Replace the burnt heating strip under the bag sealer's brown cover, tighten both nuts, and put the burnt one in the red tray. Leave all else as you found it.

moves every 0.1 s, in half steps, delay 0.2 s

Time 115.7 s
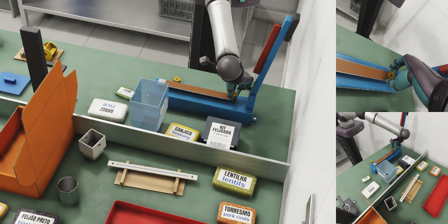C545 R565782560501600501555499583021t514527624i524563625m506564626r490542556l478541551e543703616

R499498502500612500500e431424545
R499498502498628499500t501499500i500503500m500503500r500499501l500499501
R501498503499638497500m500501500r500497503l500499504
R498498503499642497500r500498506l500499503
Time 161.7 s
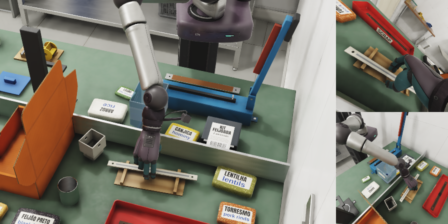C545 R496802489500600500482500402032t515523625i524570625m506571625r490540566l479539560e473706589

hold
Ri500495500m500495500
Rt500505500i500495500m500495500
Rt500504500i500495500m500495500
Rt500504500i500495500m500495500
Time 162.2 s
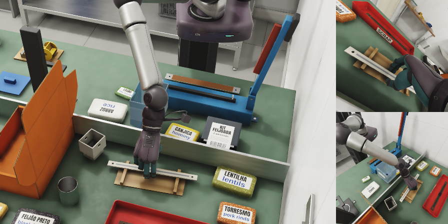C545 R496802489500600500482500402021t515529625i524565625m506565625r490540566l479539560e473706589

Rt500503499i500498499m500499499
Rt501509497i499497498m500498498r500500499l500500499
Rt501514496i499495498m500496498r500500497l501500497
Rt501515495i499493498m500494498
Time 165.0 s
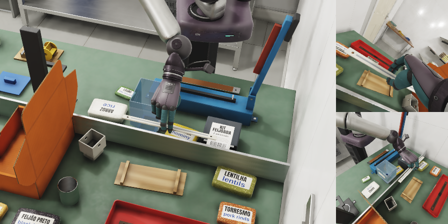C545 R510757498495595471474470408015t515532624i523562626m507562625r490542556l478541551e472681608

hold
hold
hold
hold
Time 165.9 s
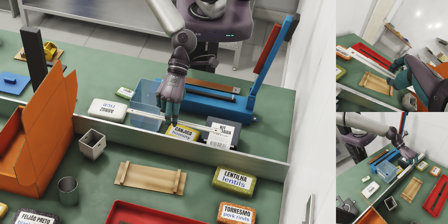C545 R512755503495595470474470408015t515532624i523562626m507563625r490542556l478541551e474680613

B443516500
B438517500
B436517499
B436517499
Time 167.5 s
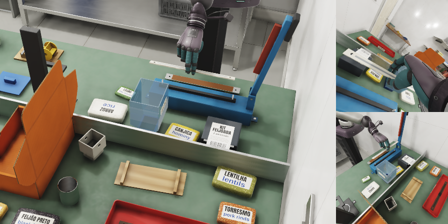C545 R527755560495595470474469409015t514532625i523562625m507562625r490543556l478541551e489680669

R526574532518502495500t502514496i500493498m499494498e498524474
R534594540527502492500e500528464
R534602540537502488500e507524457
R531596533539502488500e511522455
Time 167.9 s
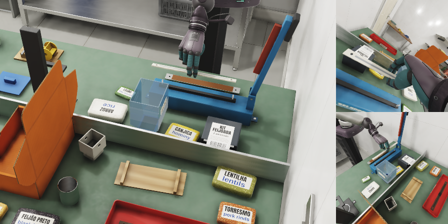C545 R530763563496597476472476407015t514532625i524561625m506563625r490543556l478541551e488683666

R520582521536502490500e512522457
R513564513527500492500
R506540506518500495500
hold
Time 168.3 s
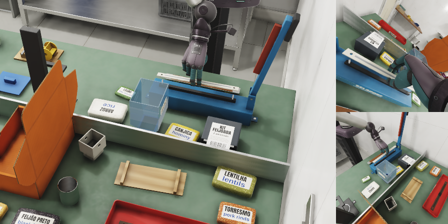C545 R534777568502600495471495404015t514532625i525561625m506563625r490543556l478541551e490687660

R501506503
hold
hold
hold
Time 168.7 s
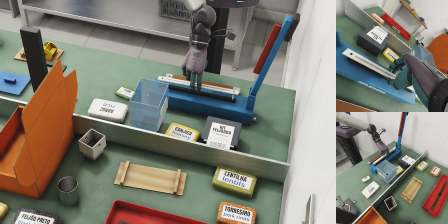C545 R534780568503600499471500404015t514532625i525561625m506563625r490543556l478541551e490688659

R502502501501502503500t503514496
R500506500502504504500
R501512498
R500516500
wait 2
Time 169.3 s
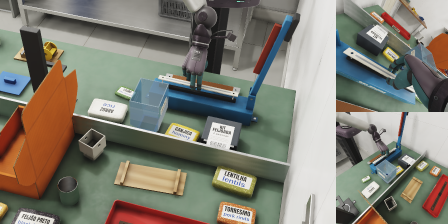C545 R534781568502600500469500405015t515531625i525562625m506562625r490543556l478541551e491688657

hold
hold
R501494503
R502482501t500509497i499495499m500495499
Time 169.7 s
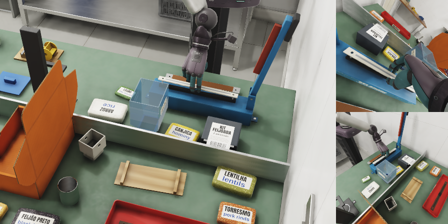C545 R534782568501600500469500405014t515532625i525561625m506562625r490543556l478541551e491689657

R501478503
Ri499495499
R501492503t500507498m500496499
Ri499495498
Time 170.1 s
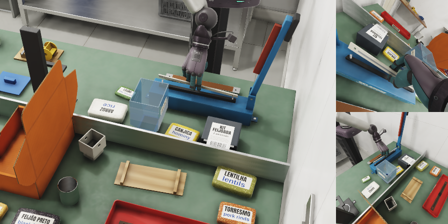C545 R534780568501600500469500405000t516541622i524556625m506557624r490543556l478541551e491687657

Rt500508497
Rt501509497i499495498m500496498
R501496503
R502486511
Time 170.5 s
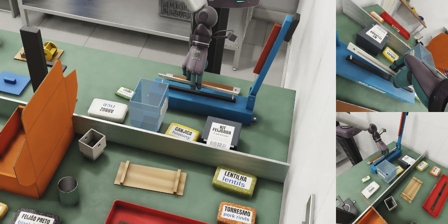C545 R534780568502600500469500405000t516541623i523556624m506556624r490543556l478541551e491687657

R499474523
R484472545e486476546
R468478565e477476566
R451486580
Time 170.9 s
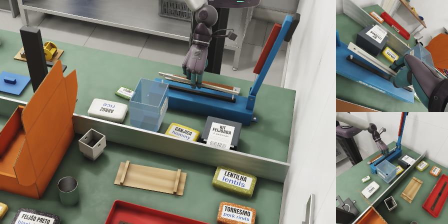C545 R534778570501600500469500405000t516541623i523556624m506556624r490543556l478541551e491684660

R441494588
R434498591
R430500590500502500500e479478604
R425504587e481482603
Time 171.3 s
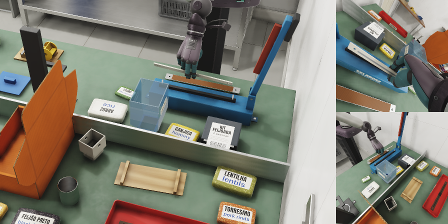C545 R527776581501600500469500405000t516541623i523556624m506556624r490543556l478541551e487680673

R418506582501506498500e485486601
R409510574504508498500e492488594
R402512567504512498500e495490586
R395516559504514498500e499494574
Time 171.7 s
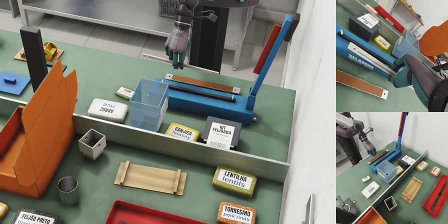C545 R515777594502600500468500405000t516541623i523556624m506556624r490543556l478541551e485678689

R389516553504516498500e500496565
R386518548505518496500e499500555
R385520546505518496500e499502548
R384520543507518497500e498506539
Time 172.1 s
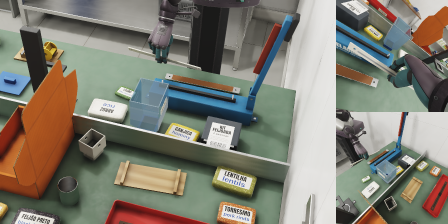C545 R500779602503600502461503408000t516541623i523556624m506556624r490543556l478541551e484677699

R384520543507518497500
R384520543505518496500
R386522544504518498500
R390526542504518498500e487528530
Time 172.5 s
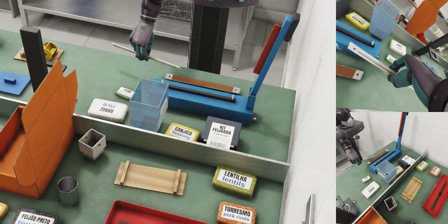C545 R482782609506600505453507412000t516541623i523556624m506556624r490543556l478541551e484678705

R398536540504516498500
R417552531
R438566524503508499500
R459570514i499495499m500495498
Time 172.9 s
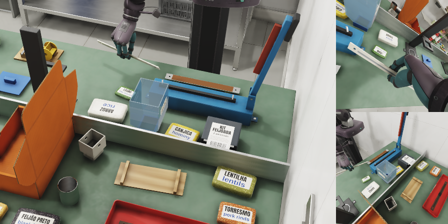C545 R466787615508599506445509417000t516541623i523556624m506556624r490543556l478541551e482683709

R474566509
R485554504
R493542503
R499534502
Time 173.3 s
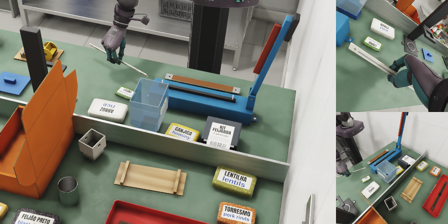C545 R459797618509599507443510419000t516541623i524556625m506556624r490543556l478541551e478690707

R502530501e489526498
hold
R502512501
hold
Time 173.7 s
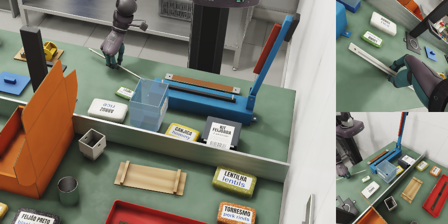C545 R458803618508599507443510419000t516541623i523556625m506556624r490543556l478541551e477694707

hold
hold
hold
hold
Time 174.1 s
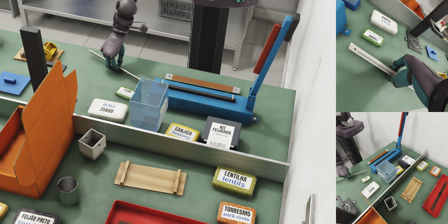C545 R458804618508599507443510419000t516541623i523556625m506556624r490543556l478541551e476694707

hold
R503498499
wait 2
Rt501505499i500497499m500497499
Rt499500500i500499500m500499500
Rt500498500i500502500m500502500
Rt500496500i500505500m500505500
Rt500489500i500512500m500512500r500499502l500499501
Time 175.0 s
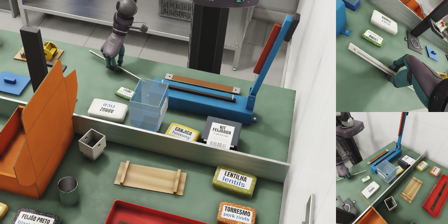C545 R458804617508599507443510419002t516539623i524557625m507556624r490543556l478541551e476694707

Rt499484501i500515500m500515501r500496503l501498505
Ri500511500m500511501r500499505l500499504
Ri500508500r500499503l500499503
Rt499497500r500501505l501499504
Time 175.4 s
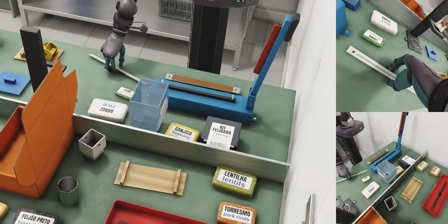C545 R458804618508599507443510419031t516525624i524570625m507571625r490540559l478540554e476694707

Ri500503500l501499504
Rt500499500
Rm500502500r500500502
Rm499502501l500500501
